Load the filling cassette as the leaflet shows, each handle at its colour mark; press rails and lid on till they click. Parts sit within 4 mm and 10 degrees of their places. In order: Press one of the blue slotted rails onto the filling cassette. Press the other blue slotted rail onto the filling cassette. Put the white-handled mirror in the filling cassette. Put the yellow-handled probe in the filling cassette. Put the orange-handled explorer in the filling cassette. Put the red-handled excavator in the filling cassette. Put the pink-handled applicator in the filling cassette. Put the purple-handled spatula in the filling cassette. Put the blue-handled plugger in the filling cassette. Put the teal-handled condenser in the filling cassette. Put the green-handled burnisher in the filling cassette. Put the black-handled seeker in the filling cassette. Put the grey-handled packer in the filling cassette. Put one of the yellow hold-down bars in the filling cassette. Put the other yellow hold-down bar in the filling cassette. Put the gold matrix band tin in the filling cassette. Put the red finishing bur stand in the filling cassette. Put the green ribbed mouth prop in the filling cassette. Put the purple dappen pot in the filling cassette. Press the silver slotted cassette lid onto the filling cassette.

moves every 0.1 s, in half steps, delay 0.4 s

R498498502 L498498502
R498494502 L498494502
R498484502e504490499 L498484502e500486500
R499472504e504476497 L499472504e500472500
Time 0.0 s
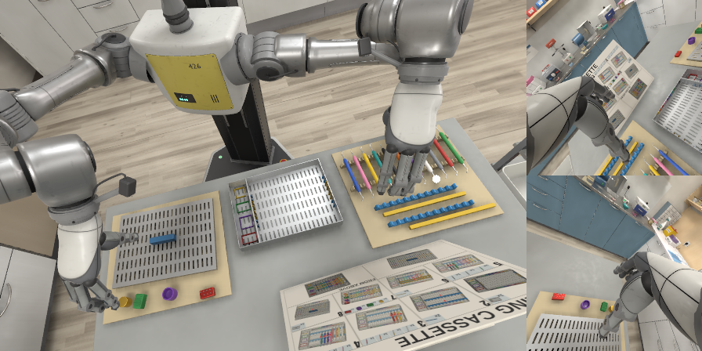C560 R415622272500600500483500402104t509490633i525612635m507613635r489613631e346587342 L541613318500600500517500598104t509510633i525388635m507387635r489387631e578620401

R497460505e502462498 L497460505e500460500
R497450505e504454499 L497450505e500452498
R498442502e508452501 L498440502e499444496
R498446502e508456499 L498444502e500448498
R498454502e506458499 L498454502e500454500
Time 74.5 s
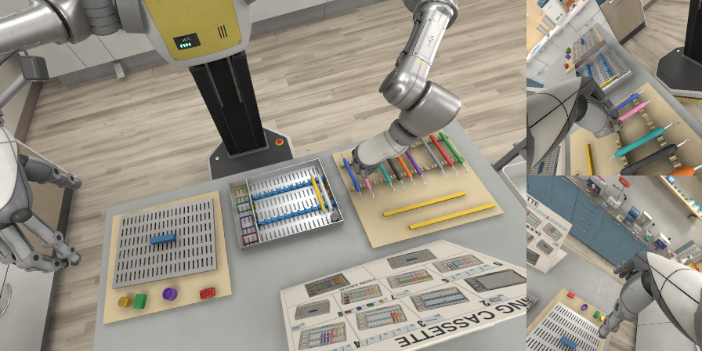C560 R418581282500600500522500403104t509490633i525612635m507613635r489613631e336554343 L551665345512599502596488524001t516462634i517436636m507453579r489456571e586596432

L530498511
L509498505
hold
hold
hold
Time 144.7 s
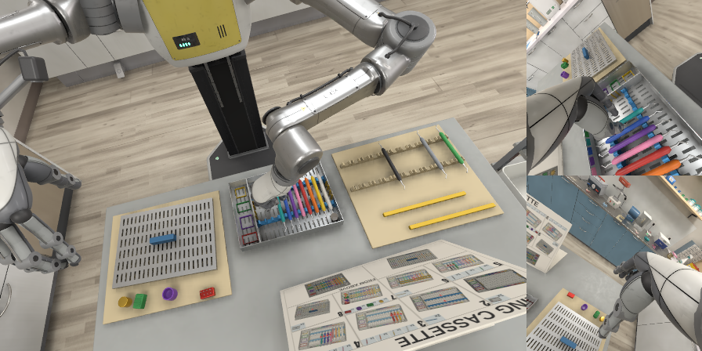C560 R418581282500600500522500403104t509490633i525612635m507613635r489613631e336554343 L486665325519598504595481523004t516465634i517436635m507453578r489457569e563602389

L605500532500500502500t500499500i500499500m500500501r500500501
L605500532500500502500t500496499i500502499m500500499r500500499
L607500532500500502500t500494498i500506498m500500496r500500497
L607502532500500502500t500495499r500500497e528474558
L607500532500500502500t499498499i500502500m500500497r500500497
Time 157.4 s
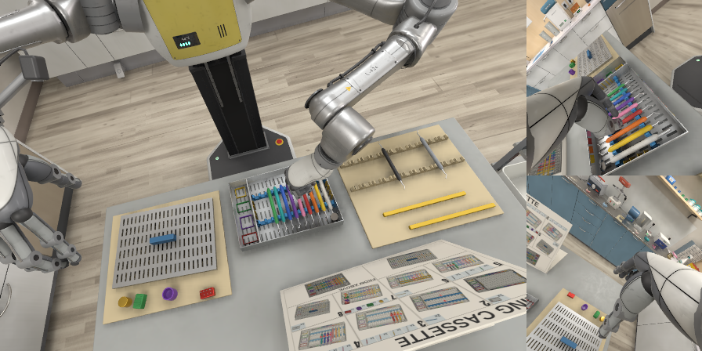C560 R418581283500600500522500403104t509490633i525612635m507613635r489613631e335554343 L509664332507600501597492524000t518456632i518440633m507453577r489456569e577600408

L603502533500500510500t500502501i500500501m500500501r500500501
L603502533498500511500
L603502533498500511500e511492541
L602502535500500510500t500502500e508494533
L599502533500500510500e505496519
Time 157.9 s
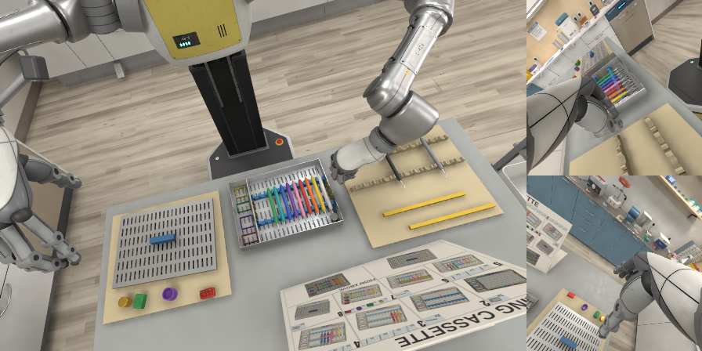C560 R418581283500600500522500403104t509490633i525612635m507613635r489613631e336554343 L538665342496600498597504524000t517460634i517437635m507453579r489457571e584595426

L584500528499500508500e503502516
L563500522499500506500e501506504
L533498513e499504496
Le499506492
hold
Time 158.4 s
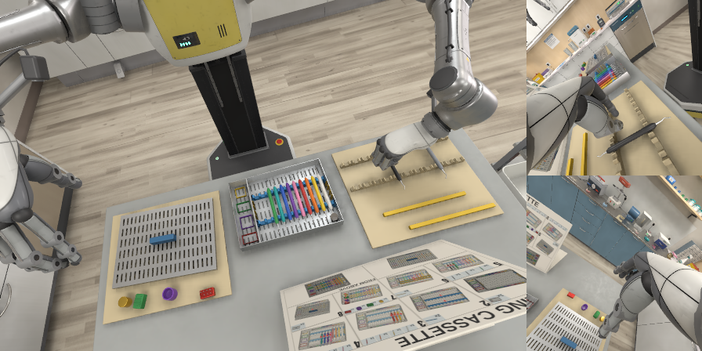C560 R418581283500600500522500403104t509490633i525612635m507613635r489613631e336554343 L561666349488599496596513524002t516463634i517436636m507453580r489457571e587594436

hold
hold
hold
hold
L496498501
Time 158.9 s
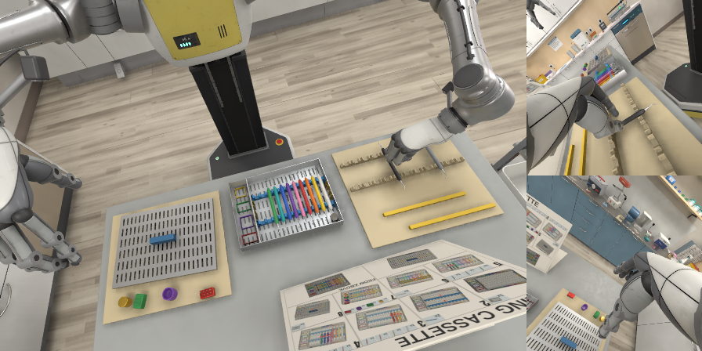C560 R418581283500600500522500403104t509490633i525612635m507613635r489613631e336554343 L566666350486599496596514524002t516463634i517436636m507453580r489457571e587594437

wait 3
L498508502
L496520503
L496528503
L498526502t500498500i500503500
L498516502t501495500i501507500
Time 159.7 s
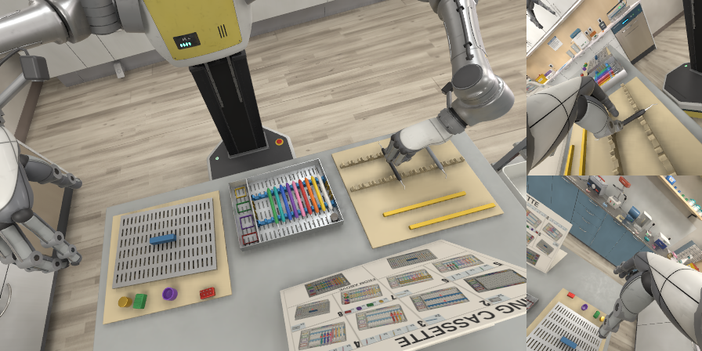C560 R418581283500600500522500403104t509490633i525612635m507613635r489613631e336554343 L565667350486599496596514524002t516463634i517436636m507453580r489457571e587594437

L498506502
Lt500498499i501505498
Lt500494497i501509496m500500498r500500499
Lt501491497i502510496m500500496r500500497
Lt501490497
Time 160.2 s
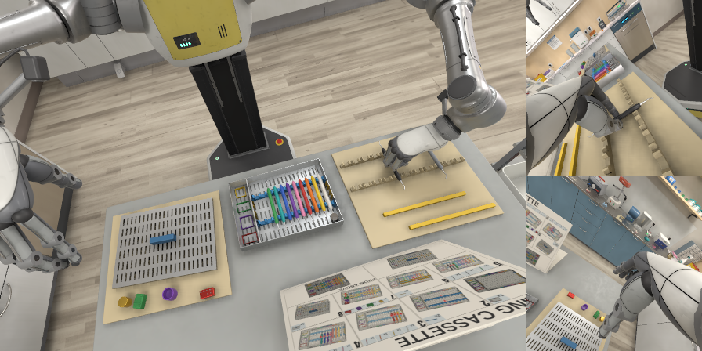C560 R418581283500600500522500403104t509490633i525612635m507613635r489613631e336554343 L565672350486599496596514524000t517461635i517438637m507453580r489457571e586597436

Lt501491498m500500497r500500497
Lt501492498m500500497r500500497
Lt501492498m500500497r500500497
L498492500m500500497r500499497
L498484500m500500497r500499497
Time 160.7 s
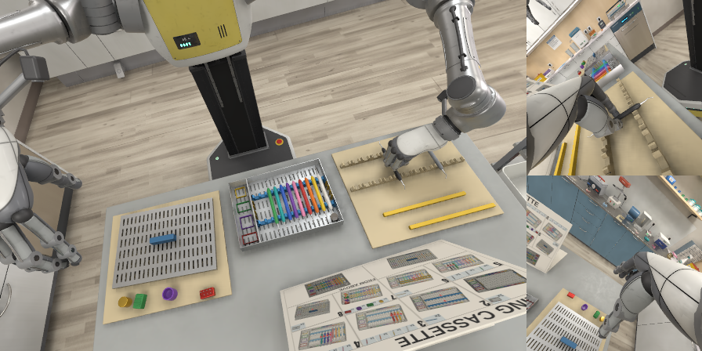C560 R418581282500600500522500403104t509490633i525612635m507613635r489613631e336554343 L565672350486599496596514524000t517461634i518439636m507453576r489457568e586597436

L498474502
L494464501t501491497m500500497r500499497
L479458496
L459460489500502502500
L434474481499500506500m500499498r500498499e497498480
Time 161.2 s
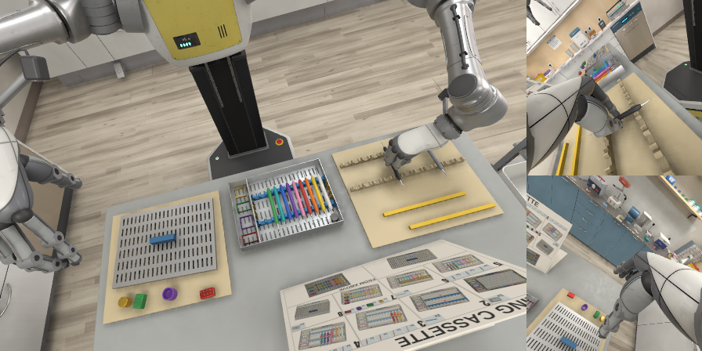C560 R418581282500600500522500403104t509490633i525612635m507613635r489613631e336554343 L566669350487599496596514524000t517461634i518439636m507453571r489456563e587596437

L410490475499500508500
L400498473497500509500
L398502473497500507500
L400500473497498507500
L397500471497500509500e484526456
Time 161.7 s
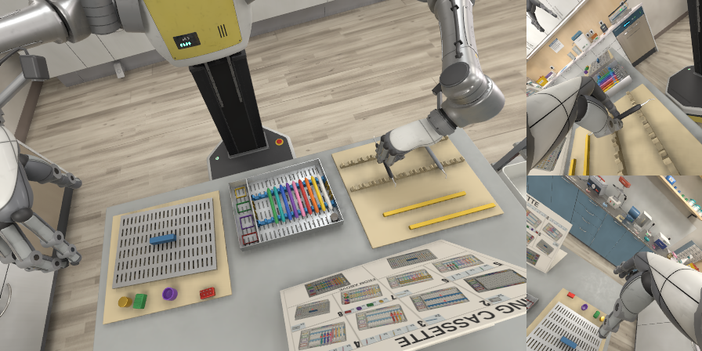C560 R418581283500600500522500403104t509490633i525612635m507613635r489613631e336554343 L553662346483599496596517523000t517461634i518439636m507452568r489453560e587594434

L397500471497500509500e484522456
L399500471497498509500e482524456
L399500471497498509500e478532453
L400500473497500509500e475530452
L400502473495500507500e473528450
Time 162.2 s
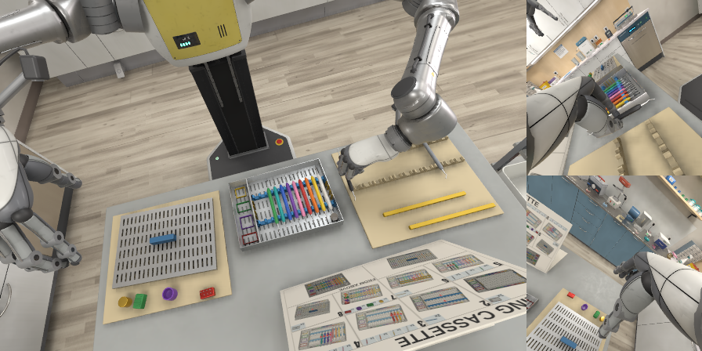C560 R418581283500600500522500403104t509490633i525612635m507613635r489613631e336554343 L524663338477597495594524523000t517461634i518439636m507452568r489453560e584600426

L400502473495500507500e468530447
L399500471497498509500e466530447
L399500471497498509500e462528444
L400500473497500509500e460528444
L404500474497500507500e458526446
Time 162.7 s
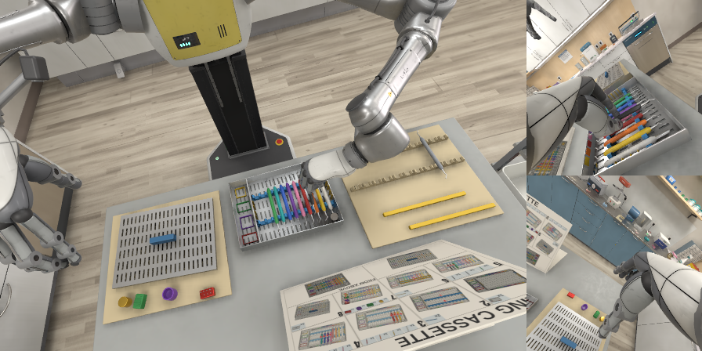C560 R418581283500600500522500403104t509490633i525612635m507613635r489613631e336554343 L501664330471595493593530523000t517461634i518439636m507452568r489453560e577606413

L419502478497498507500e461522454
L438500482497498505500e467518465
L466500492
Lt503492498i500509497m500499500
Lt503492498
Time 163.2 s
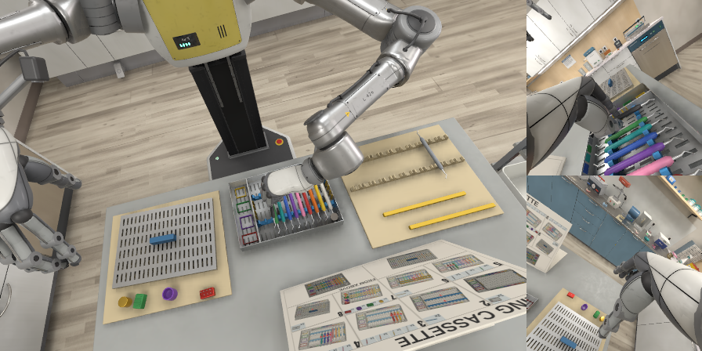C560 R418581282500600500522500403104t509490633i525612635m507613635r489613631e336554343 L476664323465593493590536523000t517461634i518439636m507452568r489453560e568612400

Lt503491498
Lt503491497
Lt503491497
L500498502t503491497
L502498502t503492498
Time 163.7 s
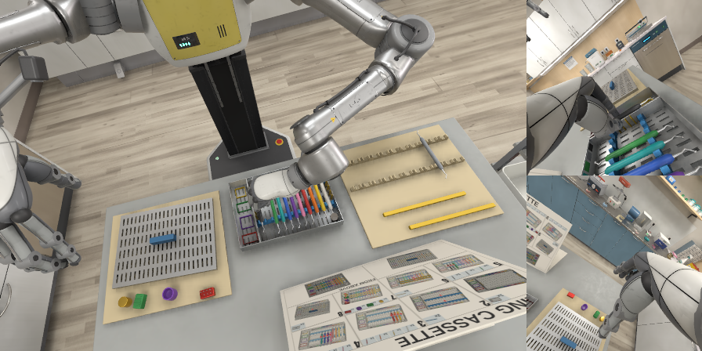C560 R418581283500600500522500403104t509490633i525612635m507613635r489613631e336554343 L472664321464593492590537523000t517461634i517439636m507451567r489453560e566613398

Lt503492498
Lt503492498
Lt503491497
Lt503491497
L498506502t503491497
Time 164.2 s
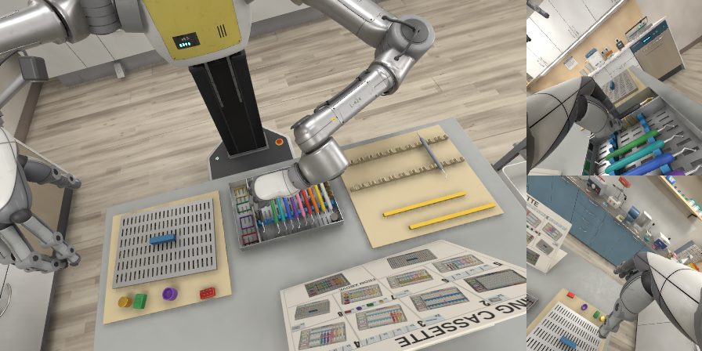C560 R418581282500600500522500403104t509490633i525612635m507613635r489613631e336554343 L472664321464593491590537523000t517461634i517439636m507451568r489453560e566613398

L498522502t503492498
L500530502t502496499i501505499
L500530502t500499500i500500501
L500520502t500501500i500499500
hold
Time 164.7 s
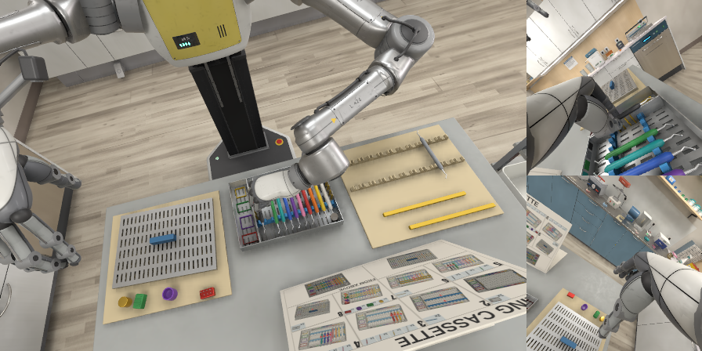C560 R418581282500600500522500403104t509490633i525612635m507613635r489613631e336554343 L472667321464593491590537523000t517461634i517439636m507451568r489453560e565615398

L500500502t500500499i500498499
L503496504t500500499
L505494503t499504500i499494500
Li499494500
Lt499502500m500501503r500502503
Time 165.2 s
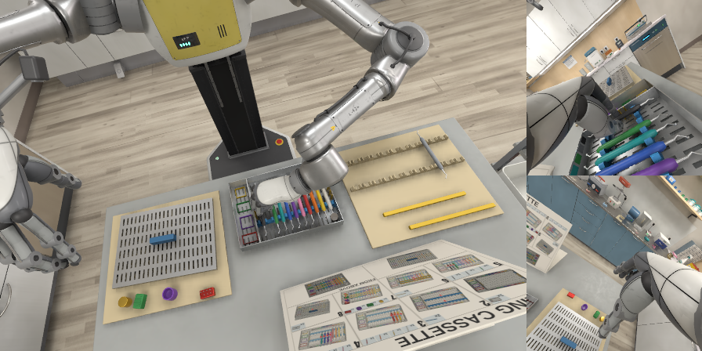C560 R418581282500600500522500403104t509490633i525612635m507613635r489613631e336554343 L472671321464593491590537523002t516463634i517439636m507451568r489453560e564617398

Lm500502503r500502504
Lt500499500m500501503
L498488502t500499500i499497500m500500502
L498470502
L513460506t500498500i500503500m499500509r500502507
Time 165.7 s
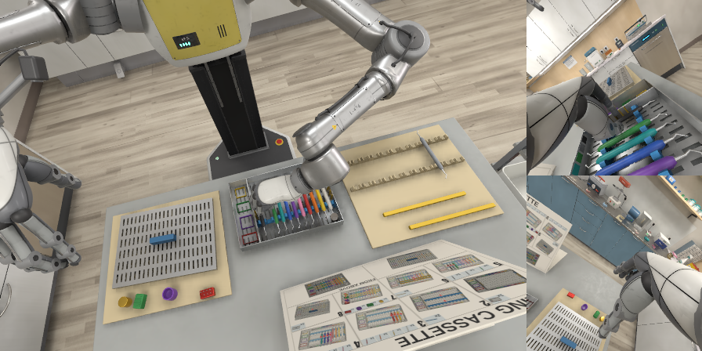C560 R418581282500600500522500403104t509490633i525612635m507613635r489613631e336554343 L473671321464593491590537523007t516466634i517434635m507452570r489455563e565617399

L535464512500500498500i500504499e520474513
L563478522501500496500t500494498i501508498m500500504r500501503e531472529
L586490528503500491500t500498500i500502500m500500502r500500502e535474539
L599498531503500491500t500499500r500500501e534478545
L601500531503502491500t500497499i501503499m500500499r500499499e533478547
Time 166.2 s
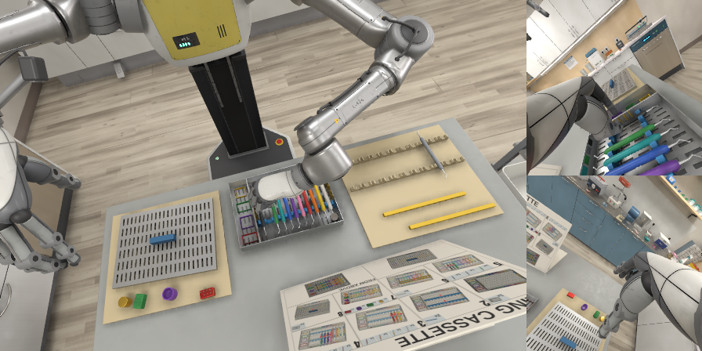C560 R418581282500600500522500403104t509490633i525612635m507613635r489613631e336554343 L476664322465593491590537523005t516464634i517434635m507453578r489457570e568613400

L603502531503502491500t500501500i500500501m500500501r500500501e531476547
L601502531504500489500t500499500i500502500m500500501r501500500
L601500531504500489500t499503501i499498501r500500501
L603500533504500489500t500501501
L605502532503502491500
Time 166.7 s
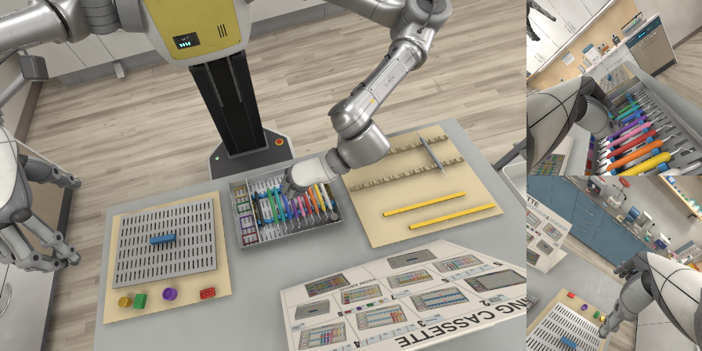C560 R418581283500600500522500403104t509490633i525612635m507613635r489613631e336554343 L503664330472596493593529523000t517461633i517438635m507453580r489457571e578606413

L603502533503502491500
L603502531502500489500e513476530
L601502531504500489500e510476525
L601500531504500489500e510476521
L601500531504500489500
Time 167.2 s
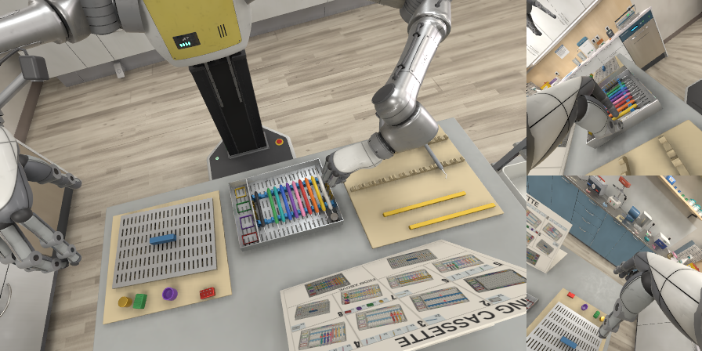C560 R418581283500600500522500403104t509490633i525612635m507613635r489613631e336554343 L528664338479598494595522523001t516462634i517437636m507453580r489456571e583600426

L603500531502500489500
L601500531502502489500
L601502533502502489500
L601500531504500489500
L601500531504500489500e500492500
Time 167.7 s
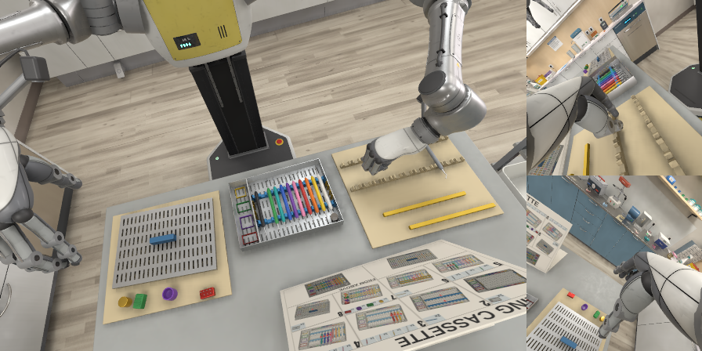C560 R418581282500600500522500403104t509490633i525612635m507613635r489613631e336554343 L555665345488599496596513524001t516462634i517437636m507453580r489456571e586594434

L599500531504500489500e499492496
L590500529502500489500e499496494
L573500524503500491500
L547500516
L519500507
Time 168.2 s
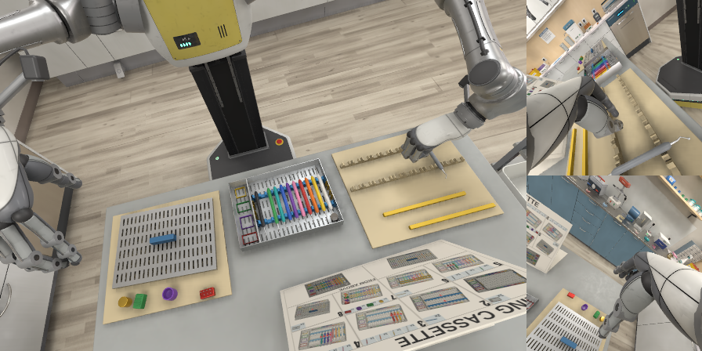C560 R418581283500600500522500403104t509490633i525612635m507613635r489613631e336554343 L582665354496600499597504524001t516462634i517437636m507453580r489456571e587591437

hold
hold
hold
hold
hold
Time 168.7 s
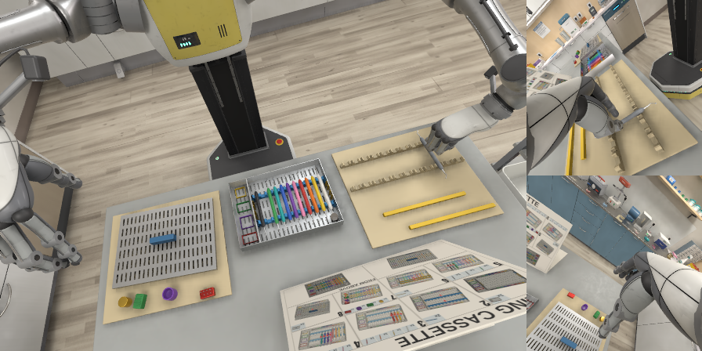C560 R418581283500600500522500403104t509490633i525612635m507613635r489613631e336554343 L594666357499600500597501524001t516462634i517437636m507453580r489456571e587591436

L496496503
hold
hold
L496498501
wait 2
L498508502
L496520503500500498500
L496528503
L498528502t500498500i500502500
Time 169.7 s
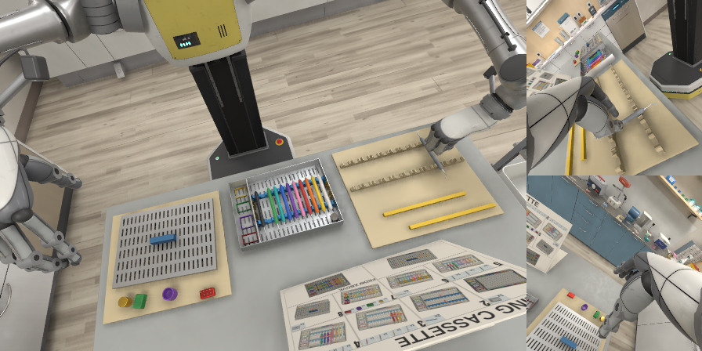C560 R418581283500600500522500403104t509490633i525612635m507613635r489613631e336554343 L593666357500600500597500524001t516462634i517437636m507453580r489456571e587591436

L498518502t501495500i501505500
Li501505500
Lt500497499i500504499m500500499
Lt501492497i501508497m500500497r500500497
Lt501491496i502509496m500500496
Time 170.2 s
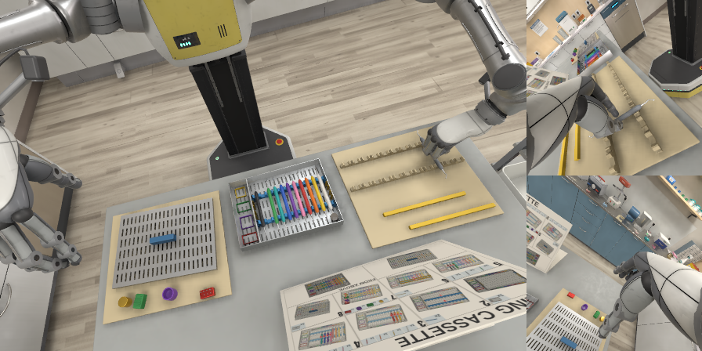C560 R418581282500600500522500403104t509490633i525612635m507613635r489613631e336554343 L593672357500600500597500524000t517461635i517438636m507453580r489456571e587595436

Lt501489497i502510497r500500497
Lt501490497m500500497r500500497
Lt501490498i501510497m500500497r500500497
Lt501491497m500500497r500500497
L498492500t501490497m500500497r500499497
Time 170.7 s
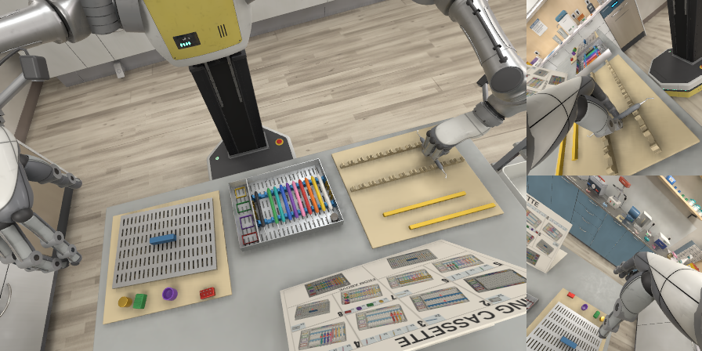C560 R418581283500600500522500403104t509490633i525612635m507613635r489613631e336554343 L593672357500600500597500524000t517460634i518439636m507453577r489456569e587595436

L498484500
L498472502t501490497m500500497r500499497
L494464501
L479460496t501490497m500500497r500499498
L456462490
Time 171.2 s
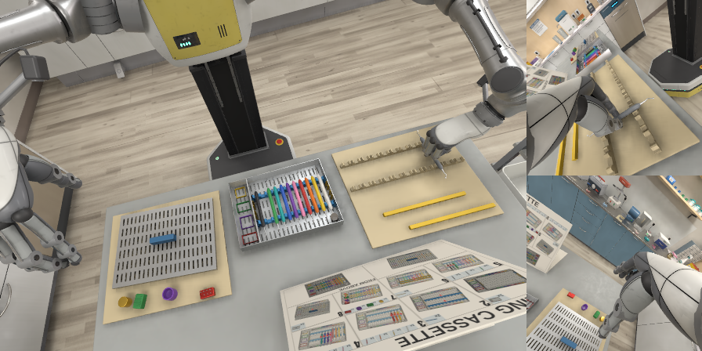C560 R418581283500600500522500403104t509490633i525612635m507613635r489613631e336554343 L593672357500600500597500524000t517460634i517439636m507453573r489456564e587594436

L428476482t501490497m500499498r500499499e500484500
L408490475e499490494
L396498474
L394500472
L396498472
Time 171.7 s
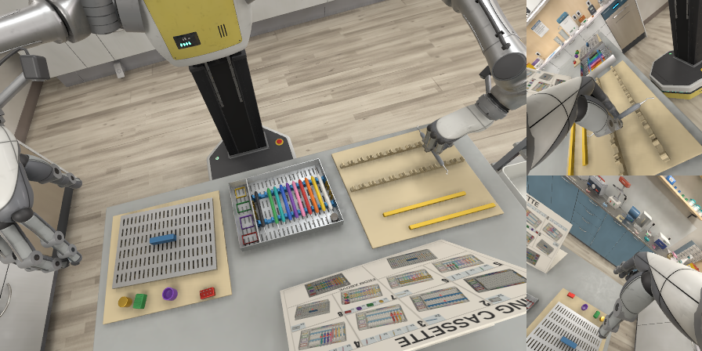C560 R418581283500600500522500403104t509490633i525612635m507613635r489613631e335554343 L588663355501600500597499524000t517460634i517439636m507452569r489454561e587589438

L394500472
L394498472
L394498472e488516457
L396500472e486516454
L397500471e483520450
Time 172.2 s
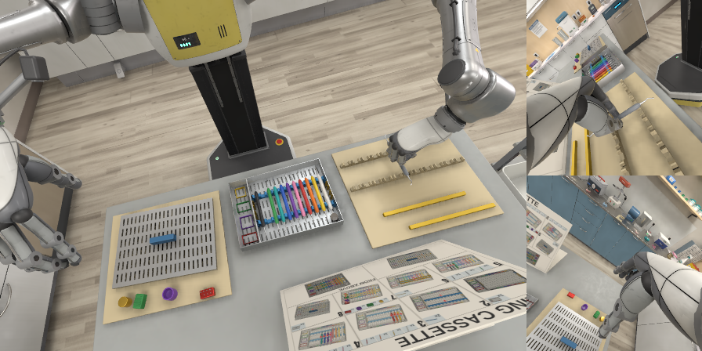C560 R418581283500600500522500403104t509490633i525612635m507613635r489613631e336554343 L559663347501600500597499524000t517460634i517439636m507451568r489454560e587591434

L396500472e480526447
L394500472e478526445
L396498474e476524445
L396498474e471524440
L396498472e467526437
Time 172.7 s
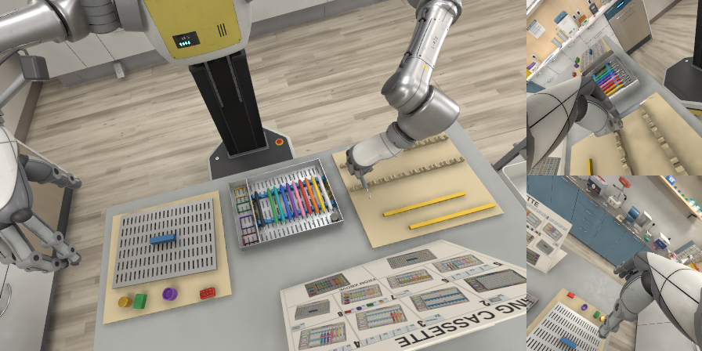C560 R418581283500600500522500403104t509490633i525612635m507613635r489613631e336554343 L534664339501600501597499524000t517460634i517439636m507451568r489454560e583595423

L396500472e462526436
L396500474498498500500e458526436
L396500474e454526437
L398500473e448526434
L400500473e446522436
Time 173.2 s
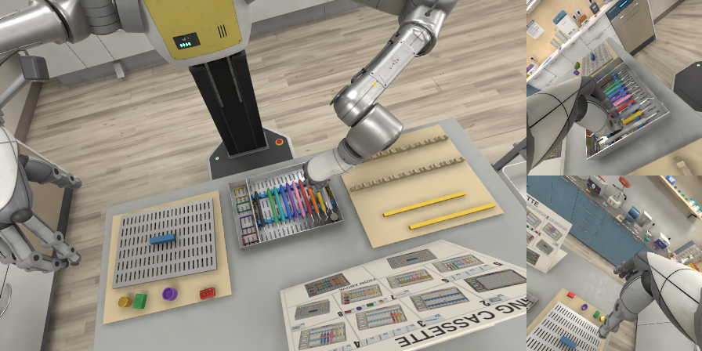C560 R418581282500600500522500403104t509490633i525612635m507613635r489613631e336554343 L505664331501600501597499524000t517460634i517439636m507451568r489454560e576601407

L415500478
L436498483
L466500492
hold
L501498504
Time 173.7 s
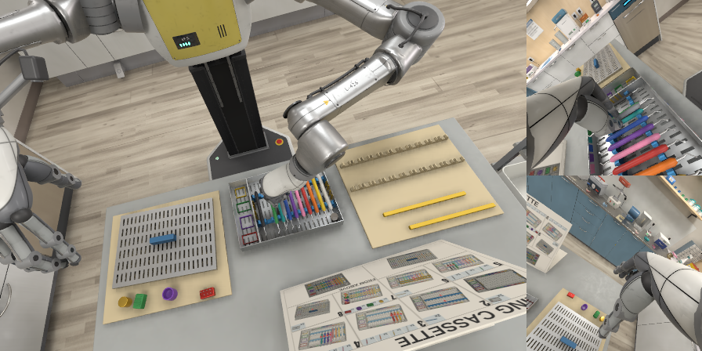C560 R418581282500600500522500403104t509490633i525612635m507613635r489613631e336554343 L481665324501600500597499524000t517460634i517439636m507451568r489454560e563606391

hold
L500500502
L502514502
L503526504t500493498i501508497
L501530504t500498499i500503499
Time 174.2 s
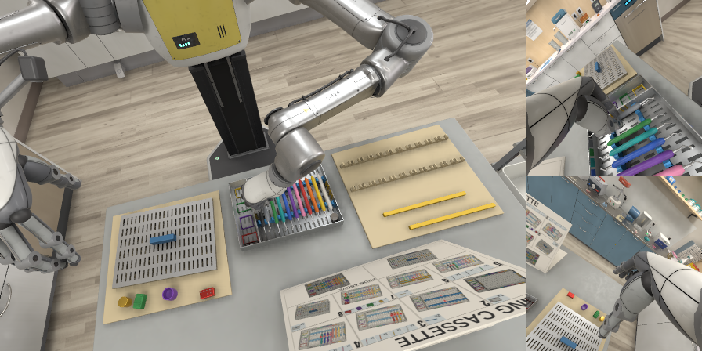C560 R418581283500600500522500403104t509490633i525612635m507613635r489613631e336554343 L475665322501600500597499524000t517460634i517439636m507451568r489454560e561607389

L500526502t500501500i500499500
L500514502
Li500499500
L501496504t500501500i500498500
L500492502t499504500i499496500
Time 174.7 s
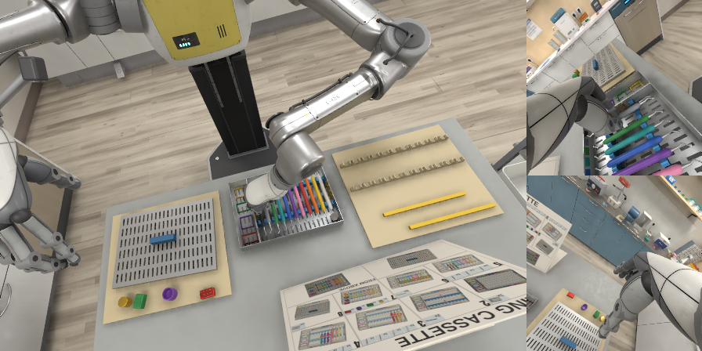C560 R418581282500600500522500403104t509490633i525612635m507613635r489613631e336554343 L475670322501600500597500524000t517461634i517439636m507451568r489454560e560611389

Lt499507500i499493500m500501503r500501503
Lm500502505r500502506
Lt500502500i500497500m500503505r500503507
Lm500500506r500501506
Lt500498500m500500505r500500505
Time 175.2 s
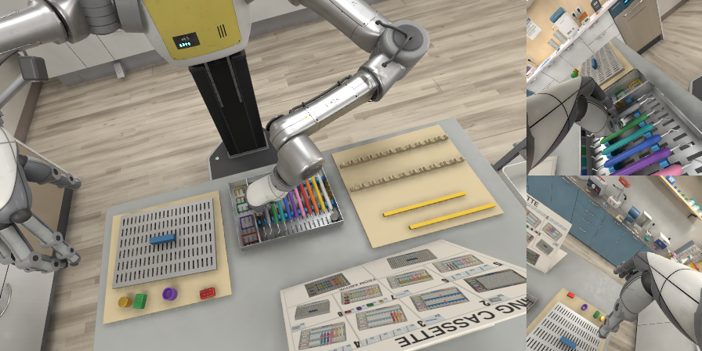C560 R418581282500600500522500403104t509490633i525612635m507613635r489613631e336554343 L475670322500600500597500524004t516463634i517436636m507451568r489454560e560610389

Lm500499504r500500503
Li499500500
L501500504m500500502r500500501
hold
hold
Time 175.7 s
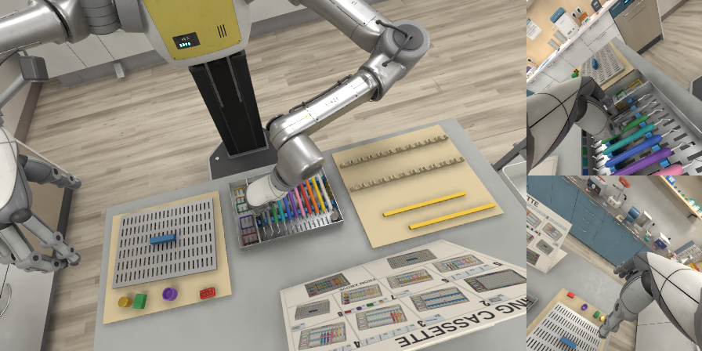C560 R418581282500600500522500403104t509490633i525612635m507613635r489613631e336554343 L475670322500600500597500525007t516466634i517432636m507454577r489456570e560610389

Li500501500
hold
L500488502
L500468502
L500454502
L501452504
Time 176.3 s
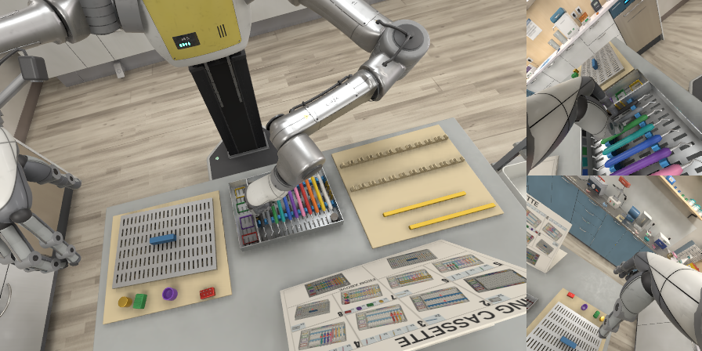C560 R418581282500600500522500403104t509490633i525612635m507613635r489613631e336554343 L475670322500600500597500525006t516466634i517433636m507454580r489456571e560610389

L501464504
hold
L498494500500502502500
hold
L500500502500500500500
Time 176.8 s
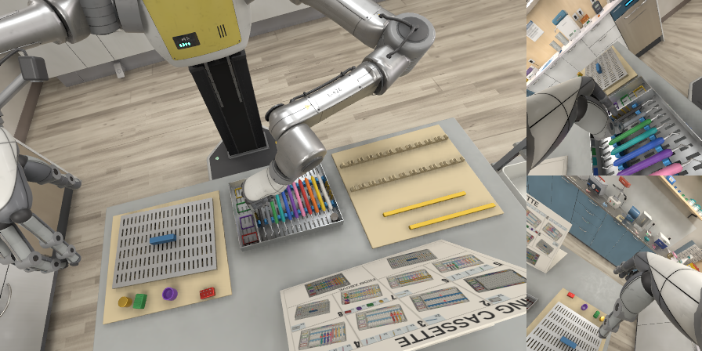C560 R418581283500600500522500403104t509490633i525612635m507613635r489613631e336554343 L475661322501600499597500525006t516466634i517433636m507454580r489456571e562606389

hold
hold
Lt499505501i500493501m499499505
Lt497518503i499478503m499496523
L500498502t495533501i505466501m497474545
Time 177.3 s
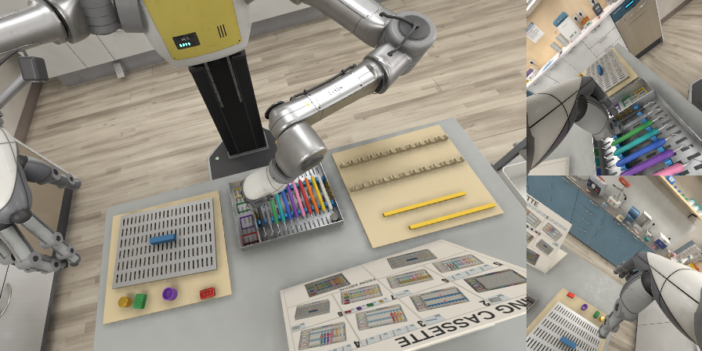C560 R418581282500600500522500403104t509490633i525612635m507613635r489613631e336554343 L475661322500600500597500524006t516466634i517433636m507454580r489456571e561606389

Lt494537498i507466498m499450548
Lt496527496i508476496m501440529
Li505488498m503463508
Lm502481500
hold
L500496502500498500500t500497500i500501500m500503500
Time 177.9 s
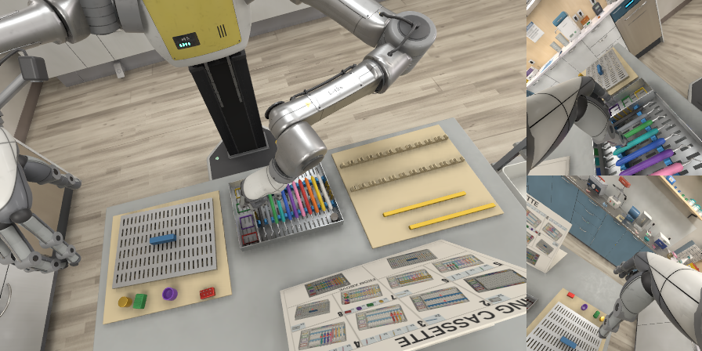C560 R418581282500600500522500403104t509490633i525612635m507613635r489613631e336554343 L475661322500600500597500524090t509505634i523392636m505406635r489456571e561605389

L509490505500484500500t501493501i500503500m500510500
L519484507500470500500t501491501i500506500m500512500
L526482508500464500500t502490500i501506499m500511500
L526482508500462500500t502490500m500510500
L525484506498462500500t502491500i500505499m500510500
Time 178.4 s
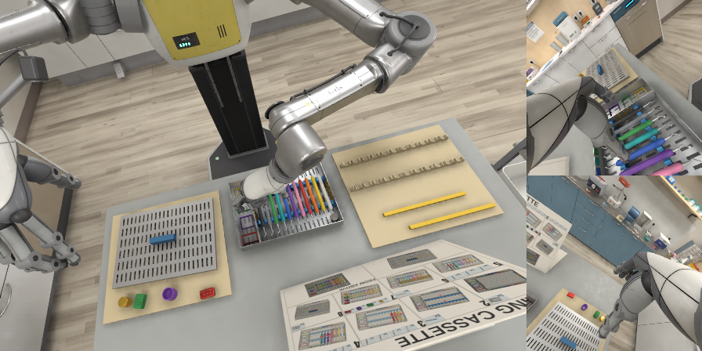C560 R418581282500600500522500403104t509490633i525612635m507613635r489613631e336554343 L475660322500600500597500526100t509508633i525391636m507391635r489456571e562605390

L525484506498462500500t502491500i500507500m500511500e519502525
L525482506500462500500t502490500i500510500m500511500e516498522
L523482506500462500500t502490500i500511500m500511500
L525482506500462500500t502490500i500511500m500511500
L527484505500462500500t502491500i500511500m500511500
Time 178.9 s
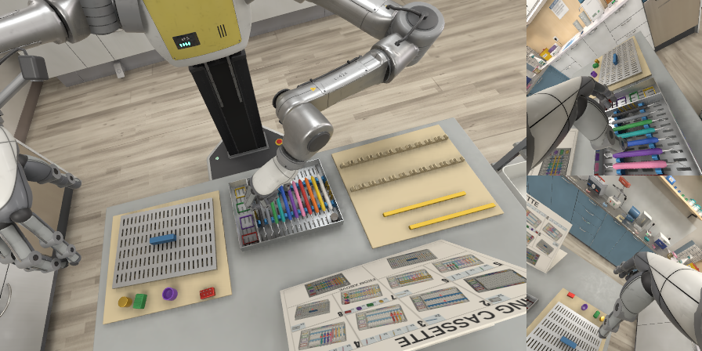C560 R418581282500600500522500403104t509490633i525612635m507613635r489613631e336554343 L483656323500600500581500559068t512491634i525403636m507411635r489456571e568605397

L529486505500462500500t501491500i500511500m500511500
L529488503500464498500t501491500i500511500m500505500
L533490502500464498500t502491500i500510500m500505500
L533490502500462500500t501491500i500506500m500503500
L537492502500462500500t500497500i500506500
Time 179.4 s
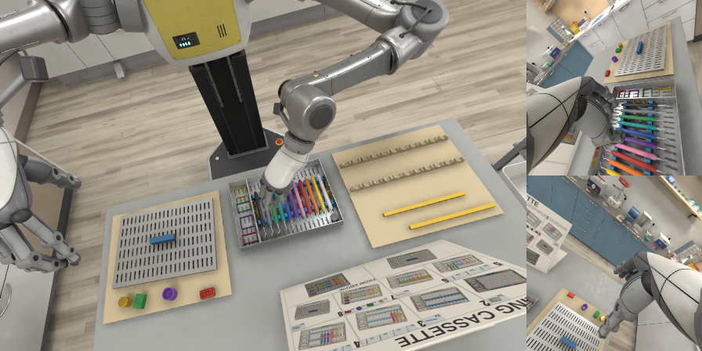C560 R418581282500600500522500403104t509490633i525612635m507613635r489613631e336554343 L489652324500600500559500581039t514477634i526419636m507427635r489456571e572606403

L541494501500466498500t500497500i500505500
L557496498500474498500t500498499i500503499m500502499
L574500495500480500500t501493498i499504498m500504498r500500497
L594506492500484500500t500499500i500501500m500499500r501500500
L606510490500484498500t500499500i500501500m500501500
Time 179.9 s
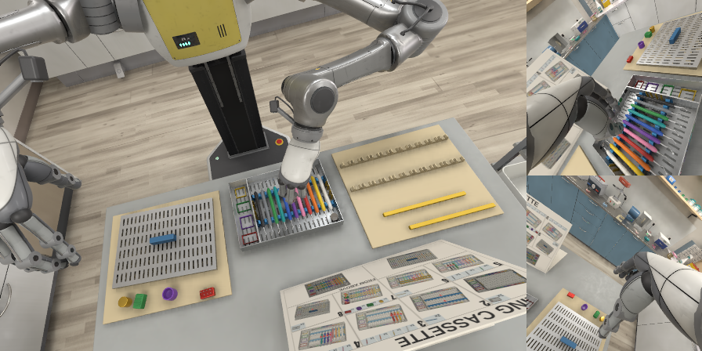C560 R418581282500600500522500403104t509490633i525612635m507613635r489613631e336554343 L498650324499600500529500596018t516467634i526432636m507434635r489456571e574608407

L608516489500484498500t500496499i500503500m500502500r500500498e523478541
L607516485500484500500t500494498m500503499
L607518485500486500500t499502501i500498501m500498501r499500501
L607518485500486500500t499505502r500500503
L605518486500484498500m500497501
